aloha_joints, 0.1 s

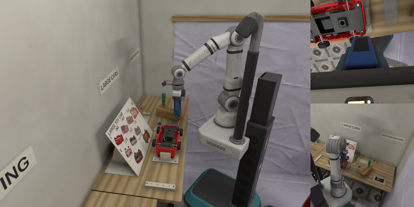R joints -49 -3 129 1 54 23, 280 261 243, -1 -1 -100, 43 -90 0, 42. Torso joints 482. Camera -390 1251 867, 58 -68 -45, -76 -64 -2
[-0.847, -0.051, 2.251, 0.013, 0.949, 0.399, 0.38, 0.482]

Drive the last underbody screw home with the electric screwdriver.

[-0.844, -0.044, 2.259, 0.015, 0.935, 0.395, 0.29, 0.481]
